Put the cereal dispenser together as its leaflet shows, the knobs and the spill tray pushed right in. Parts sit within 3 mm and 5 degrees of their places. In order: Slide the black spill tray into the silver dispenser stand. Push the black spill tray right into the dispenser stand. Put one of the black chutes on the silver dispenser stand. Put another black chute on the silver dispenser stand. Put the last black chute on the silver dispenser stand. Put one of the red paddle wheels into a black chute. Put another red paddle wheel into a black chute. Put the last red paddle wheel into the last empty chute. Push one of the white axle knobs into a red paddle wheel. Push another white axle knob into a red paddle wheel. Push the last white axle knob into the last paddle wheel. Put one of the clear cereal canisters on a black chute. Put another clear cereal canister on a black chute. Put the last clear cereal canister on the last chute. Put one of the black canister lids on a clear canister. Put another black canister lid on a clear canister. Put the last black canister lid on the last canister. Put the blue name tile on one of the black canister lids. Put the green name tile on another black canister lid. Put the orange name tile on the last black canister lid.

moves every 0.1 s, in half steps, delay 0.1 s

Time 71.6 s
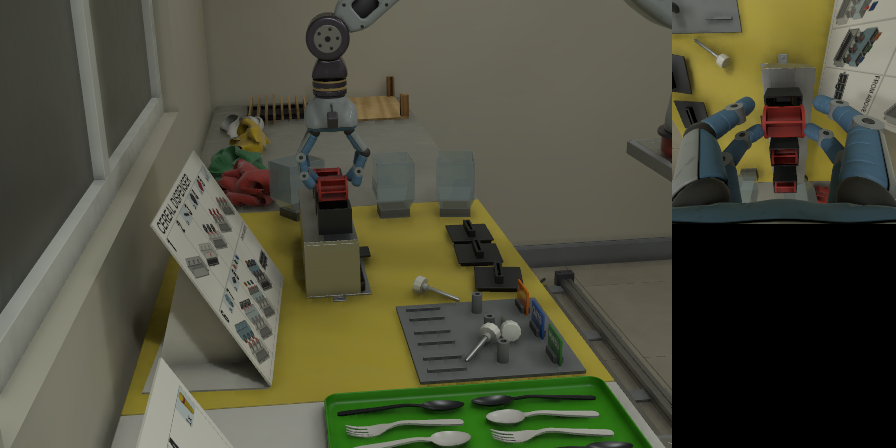C518 R496604630500600500400500493064t518460647i518540647m482532647r482468646e574489629

hold
R503500500500500506500
R506500500499500513500
R507500501499500516500
R507502501498500514500
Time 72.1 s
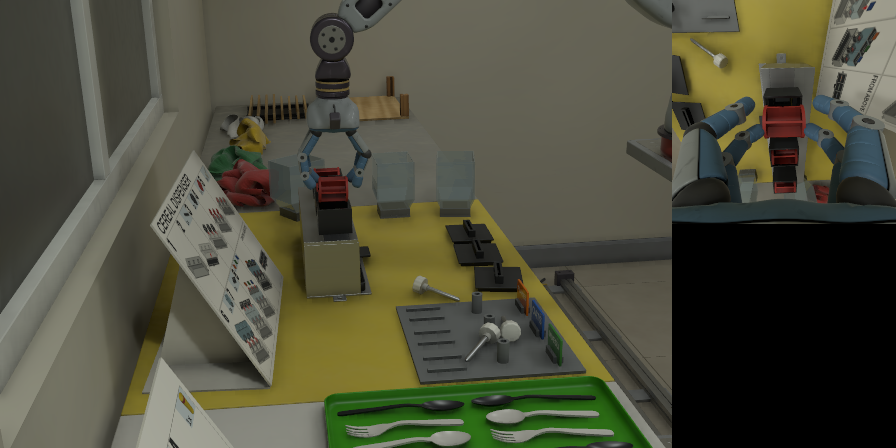C518 R496604630496600500400496493064t518460647i518540647m482532647r482468646e576487629

R504508501499500510500
R504510501
R504512501
R507506501
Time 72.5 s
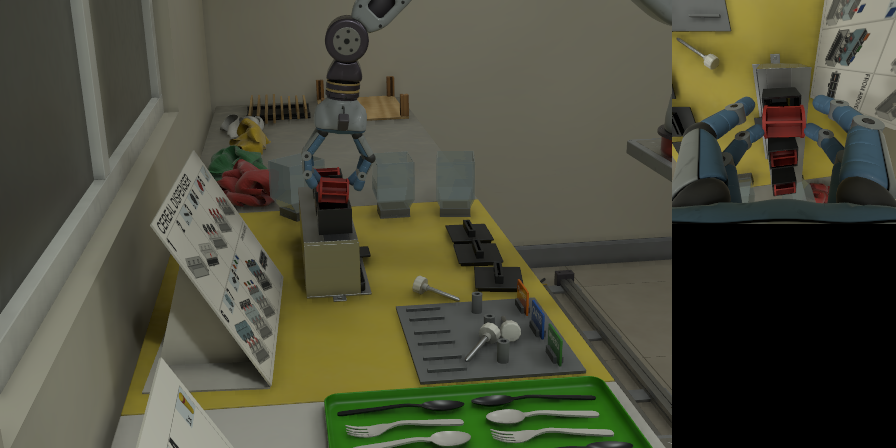C518 R497605630489599499401489493064t518460647i518540647m482532647r482468646e578484629

R503504500500500497500
R500502500500500494500
R497504500501500493500
R497504500501500493500
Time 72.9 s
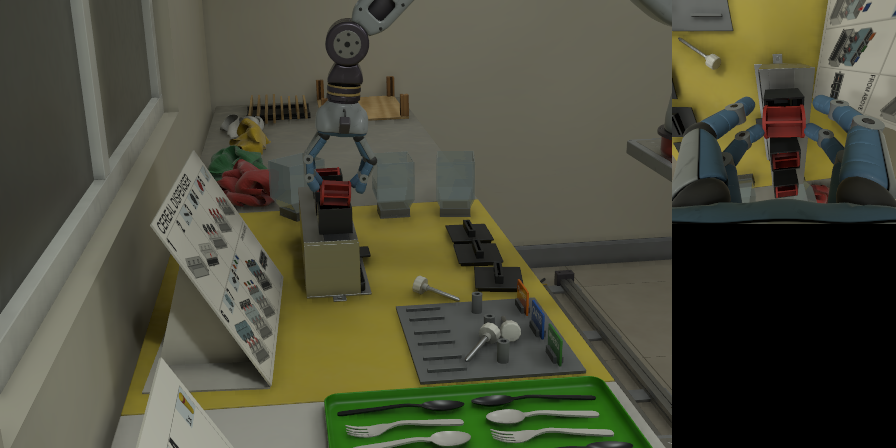C518 R498606630491600499401491493064t518460647i518540647m482532647r482468646e577485629

R494506500500500492500
R494508500500502492500
R493518499501502493500
R494530497501500493500
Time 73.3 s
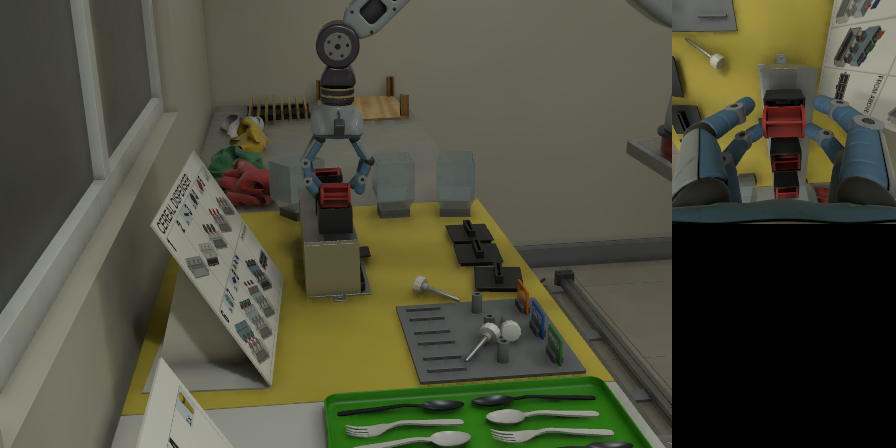C518 R497607630496600499400496494064t518460647i518540647m482532647r482468646e575488629

R496536499
R497534500
R500520500
hold
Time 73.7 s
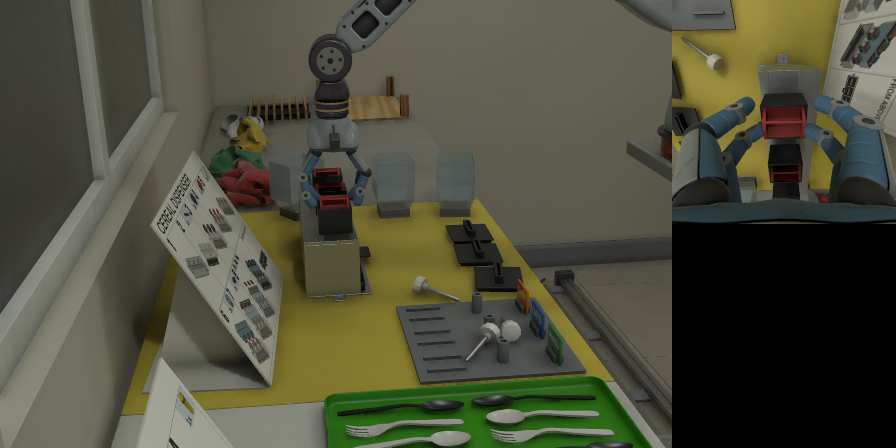C518 R496613630499600500400499494064t518460647i518540647m482532647r482468646e571493629

hold
hold
R500500500m500509500r500491500
Rm500511500r500489500
Rm500513501r500487501
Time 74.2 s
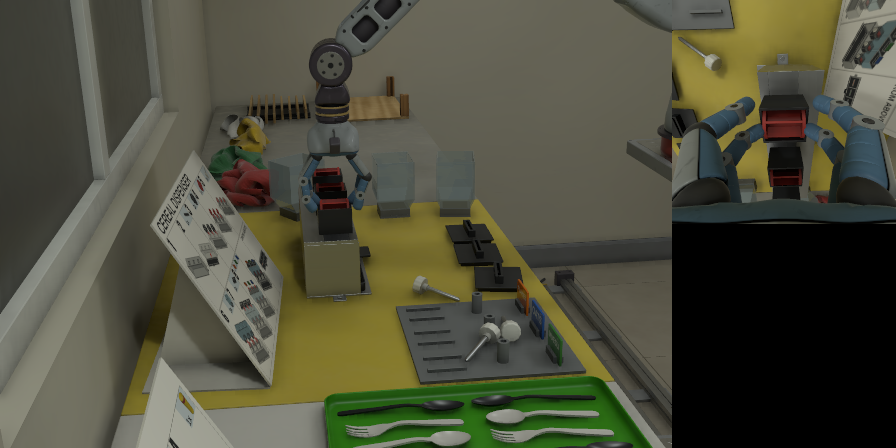C518 R496615630499600500400499494064t518460647i518540647m482533647r482467646e571494629

Rm500509500r500491500
Rm500501500r500499500
Rr500503500
Rm500497500
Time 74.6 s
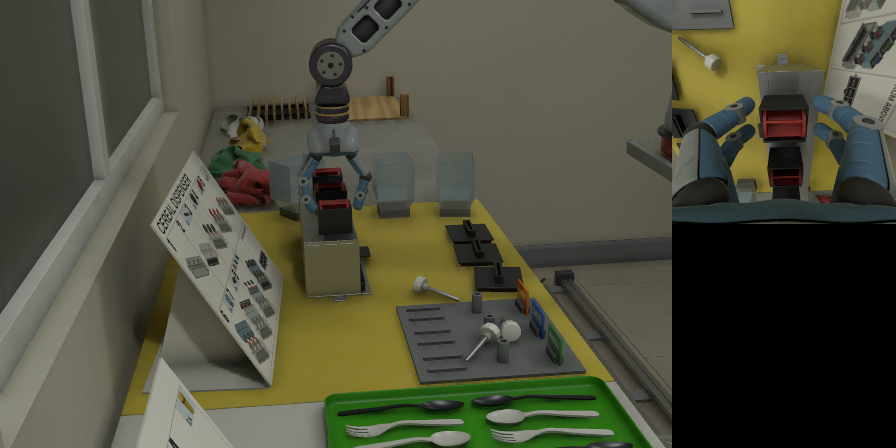C518 R496615630499600500400499494064t518460647i518540647m482545647r482455647e571494629

hold
Rm500498500
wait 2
R500480500
R500462500
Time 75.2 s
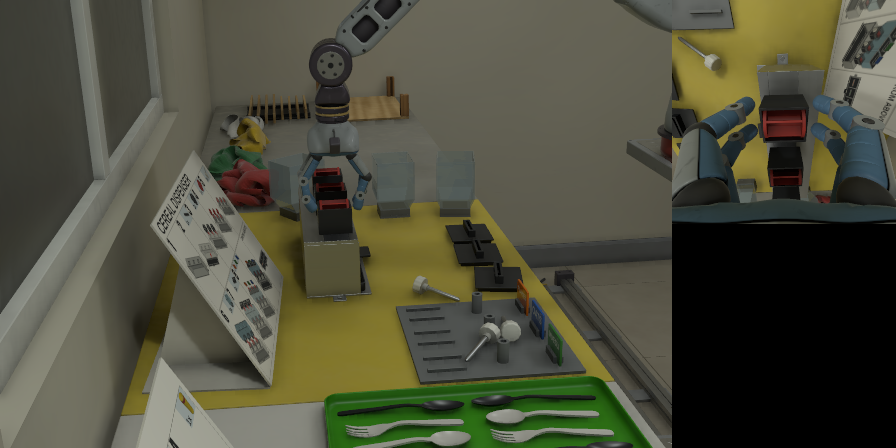C518 R496615630499600500400499494064t518460647i518540647m482541647r482458647e571494629

R500452500
R500464500
R500478500
hold
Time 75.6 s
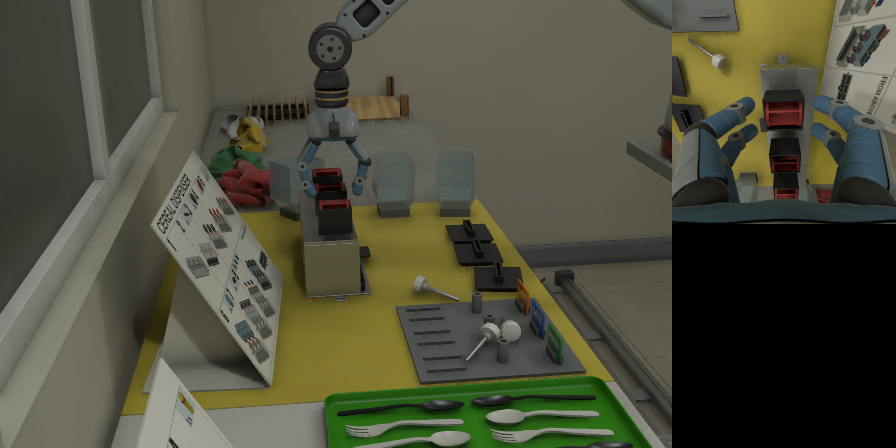C518 R496607630499600500400499494064t518460647i518540647m482541647r482458647e574490629

hold
hold
R500478500t500503500i500497500m500497500r500503500
R506458494500494500500t500507500i500493500m500493500r500507500
R526460472500470500500t500510500i500490500m500490500r500510500
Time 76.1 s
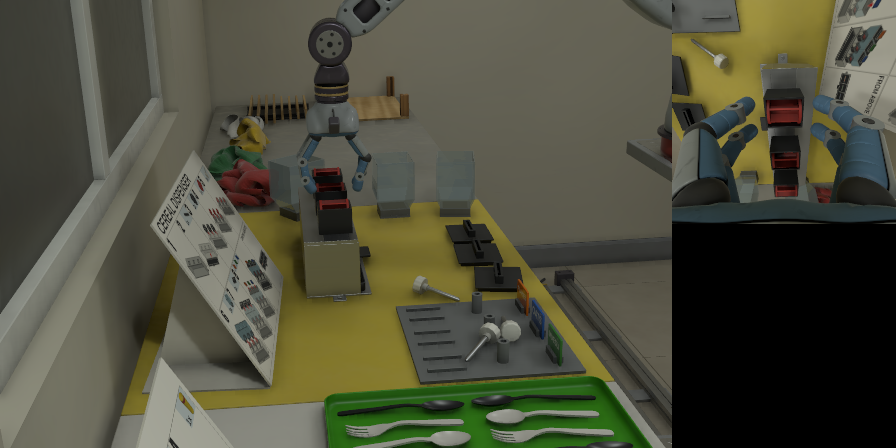C518 R496605630499600500400499494063t518461647i518540647m482541647r482459647e574489629

R551486449501444499500t500505500i500494500m500489500r500511500
R570516429503424497500t500505500i500495500m500495500r500505500
R580536422503414497500t500501500i500499500
R583548416503410497500t500506499i500492499m500493498r500507498
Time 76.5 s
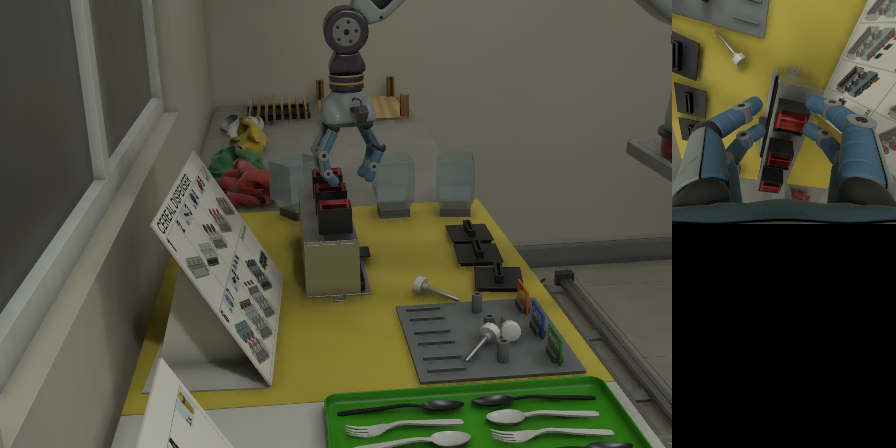C518 R505601621500600501408500461047t518469647i518532647m482530647r482469647e580481624

R583546419503410497500t500502500i500499500m500498500r500502500
R581546417503410494500t500502499i500497499m500496499r500504499
R584546417501410493500t500499500i500501500m500502500r500499500
R584548417500410494500m500501500r500499500
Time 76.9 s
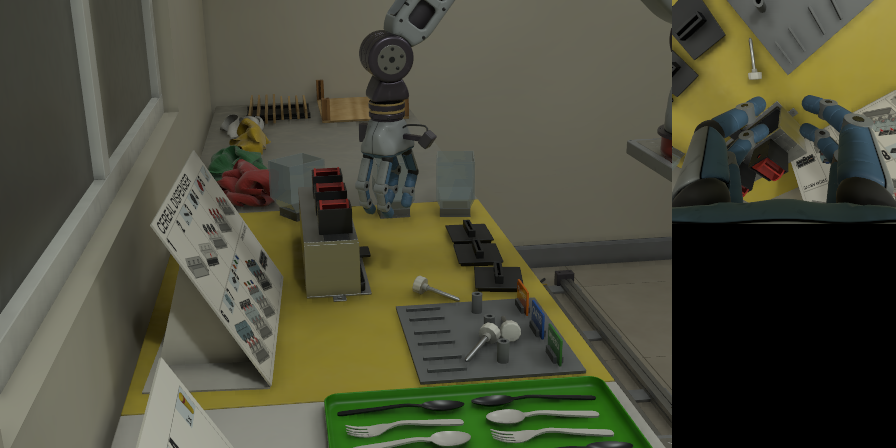C518 R521610604501600503448503414039t518473646i518528646m482527646r482473646e584478614

R583546419500410494500
R581546417500410494500
R583546416500410494500
R584548417498410493500
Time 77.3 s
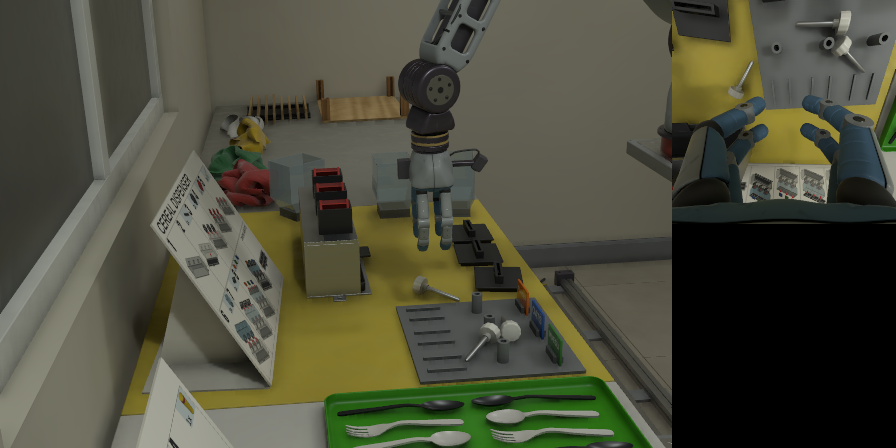C518 R538620588503600504509504401040t518472646i518528646m482528646r482472646e587479602

R582548420500412492500
R572550430498422493500
R558552442497436494500
R536550465498462496500
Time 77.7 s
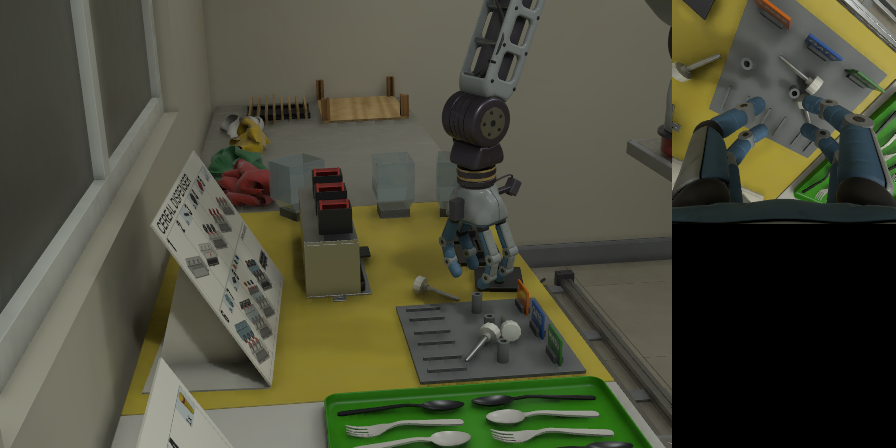C518 R554629572504600506564502424040t518472646i518528646m482528646r482472646e589483588

R515542484500484497500
R503524497500496500500
hold
hold
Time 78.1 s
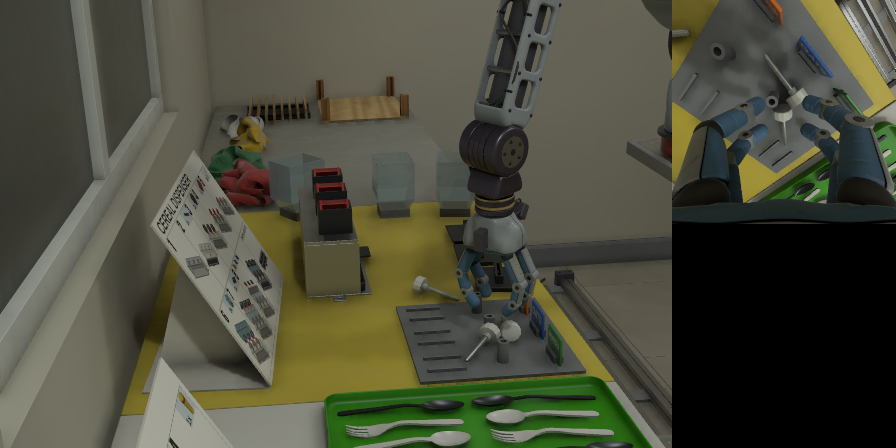C518 R559638567505600507577500436040t518472646i518528646m482528646r482472646e588488582

hold
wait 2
Rt500487500i500511500
Rt500482500i500513501
Ri500513501
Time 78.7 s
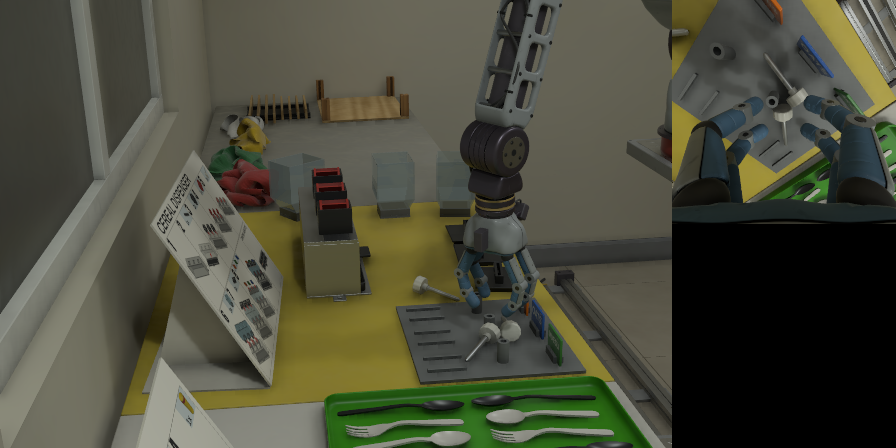C518 R559638567505600506577500436051t518466646i518533646m482528646r482472646e588488582

Rt500492500i500513500
Ri500513499
Ri500513499
Ri500510499
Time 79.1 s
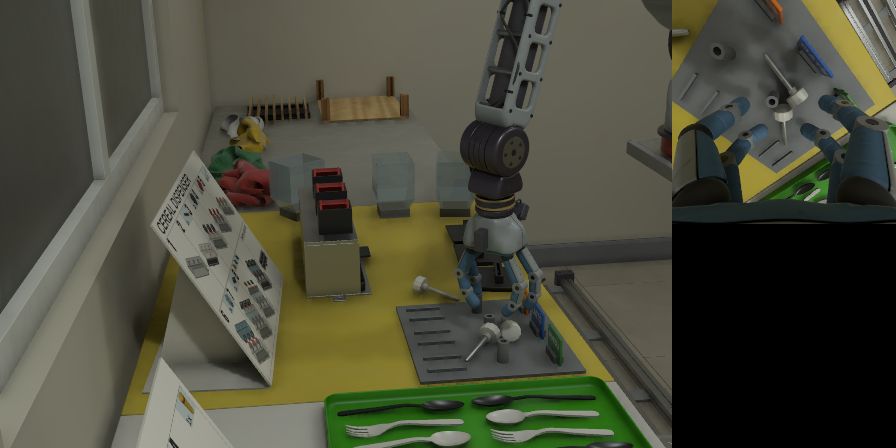C518 R559638567505600506577500436078t518454646i518549647m482528646r482472646e588488582

Ri500507500
Ri500506500
hold
Ri500503500
Ri500502500
hold
R500508500
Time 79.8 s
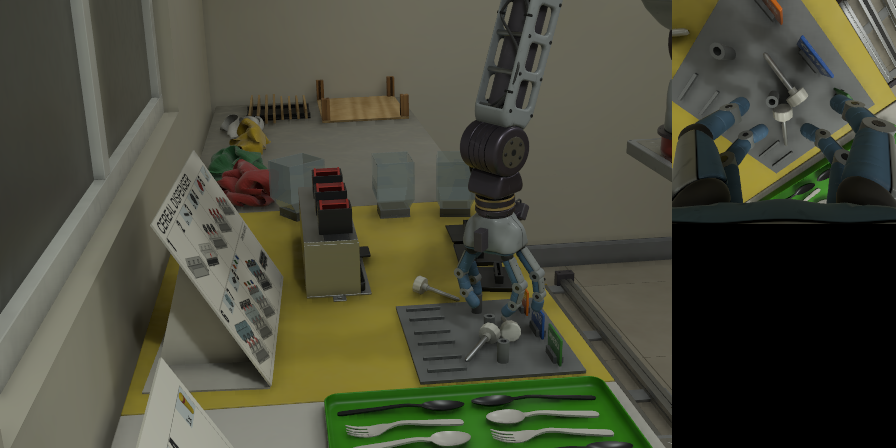C518 R559638567505600506577500436089t518454646i518560646m482528646r482472646e588488582

R500524500500498500500
R500540500500496500500
R500550500
R500546500
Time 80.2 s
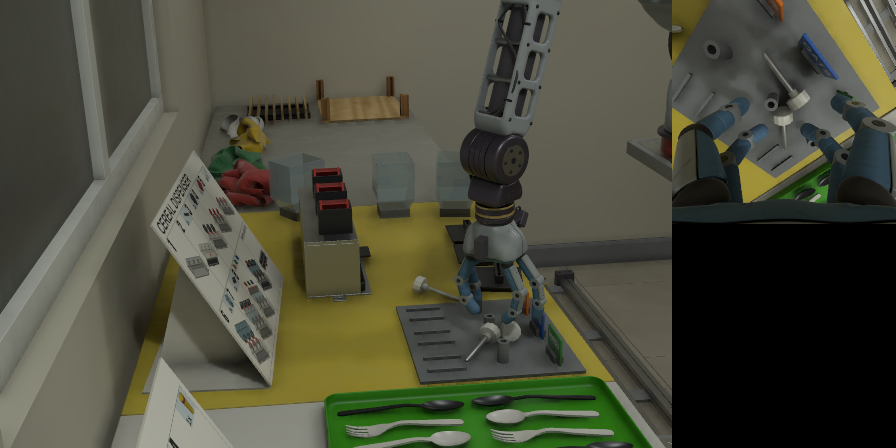C518 R559642567505600507578500437090t518454646i518560647m482528646r482472646e586492581

R500536500
R500522500
hold
hold
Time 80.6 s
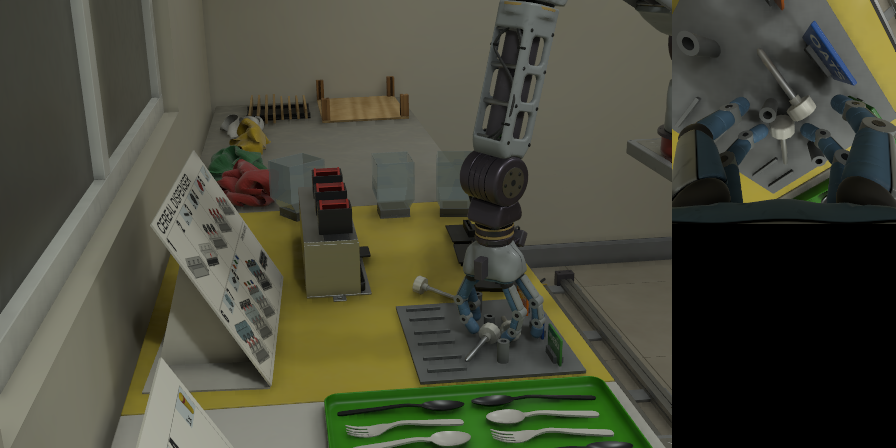C518 R559649567505600506578500438090t518454646i518560647m482528646r482472646e583498579

hold
Rm500495502r500505502
Rm500488497r500512497
Rm500488497r500512497
Rm500488496r500512496
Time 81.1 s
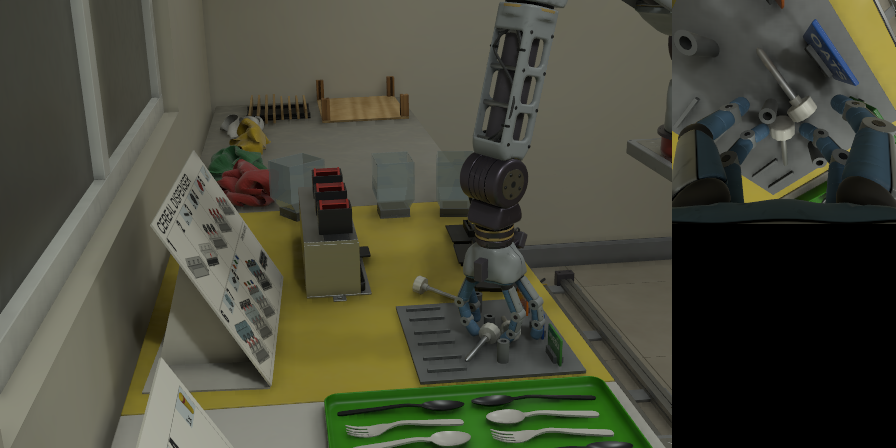C518 R559650567505600506578500438090t518454646i518560647m482524647r482476647e583498579

Rm500488496r500512496
hold
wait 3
R500476503
R499448507
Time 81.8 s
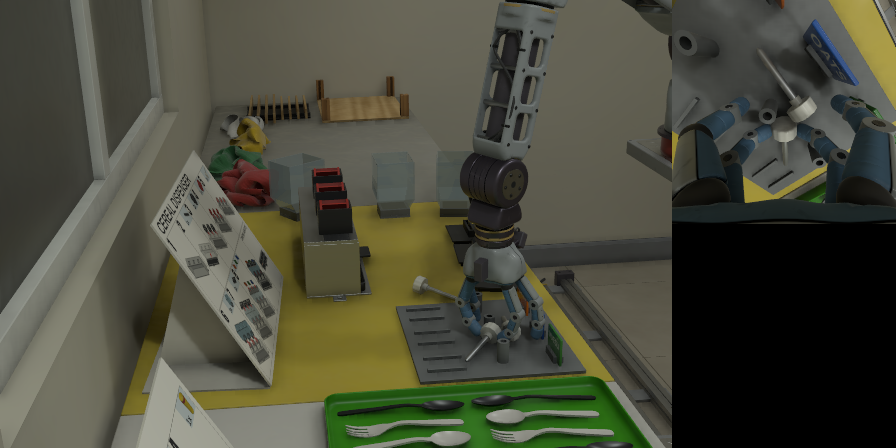C518 R559650567505600506578500438090t518454646i518560647m482521646r482478646e583498579

R494422530499504501500
R487418557499510501500
R481434592500518503500
R476458618499524504500
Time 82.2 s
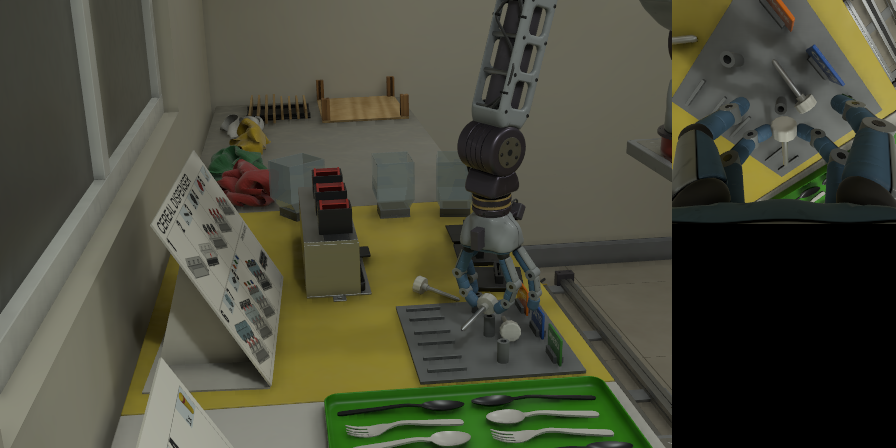C518 R558637573504600506576500435090t518454646i518560647m482521646r482478646e587487586

R474476632499526504500
R472480634499526504500
R472482634500526506500
R472482634500526506500
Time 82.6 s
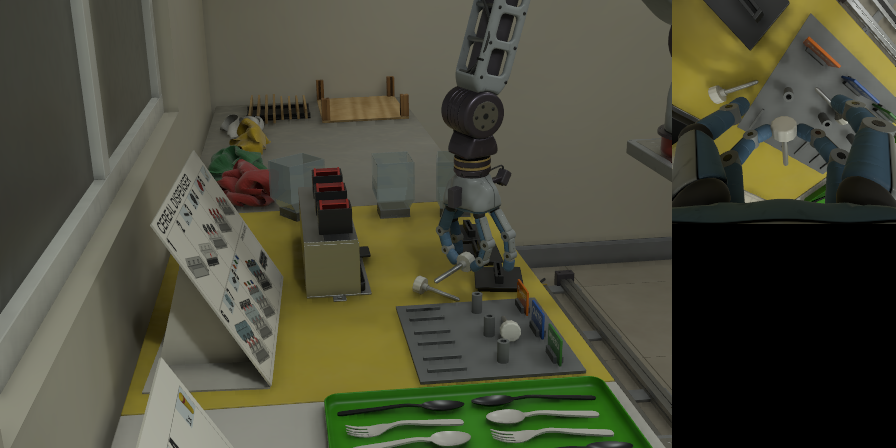C518 R553630598502600504564501423090t518454646i518560647m482521646r482478646e585479605

R474482632500526506500
R474482632499526504500
R474480635499524504500
R472482634499524504500
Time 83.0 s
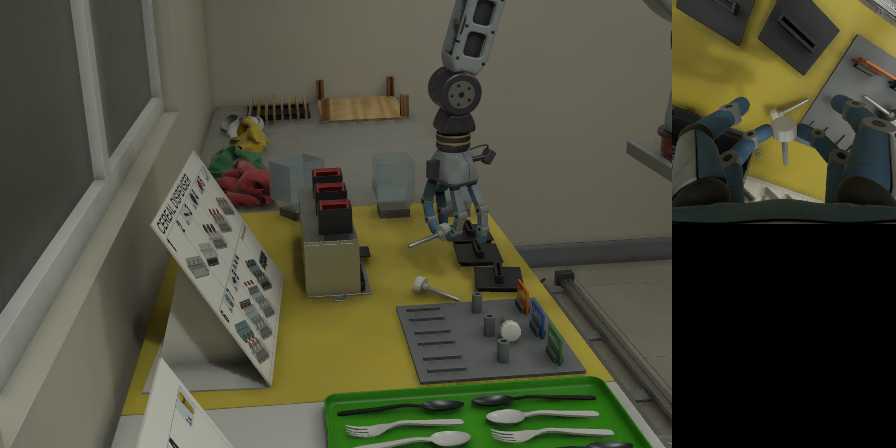C518 R548626624499600503549503413090t518454646i518560647m482521646r482478646e584476624

R472482634499526504500
R472480634499526504500
R475480634499526504500
R474480632499526504500
